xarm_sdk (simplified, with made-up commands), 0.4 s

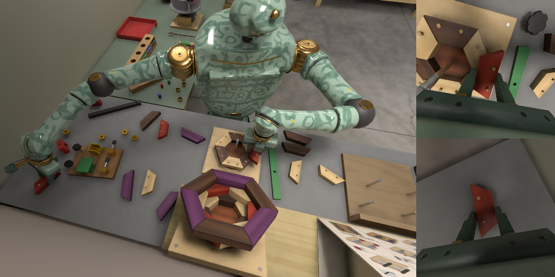R 448 -814 28, 21 -42 -88, -57 -79 23, 38. L 418 26 83, 0 0 -100, 30 95 0, 36. Base. Camera 759 -179 790, -50 3 -87, 7 100 -1
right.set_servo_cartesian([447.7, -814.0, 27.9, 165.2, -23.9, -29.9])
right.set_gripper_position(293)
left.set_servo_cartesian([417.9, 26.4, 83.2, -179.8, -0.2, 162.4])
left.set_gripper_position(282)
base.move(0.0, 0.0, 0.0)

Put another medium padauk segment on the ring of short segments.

right.set_servo_cartesian([448.4, -814.3, 26.3, 165.3, -23.7, -30.0])
right.set_gripper_position(1)
left.set_servo_cartesian([418.4, 27.2, 82.6, -179.8, -0.2, 162.4])
left.set_gripper_position(398)
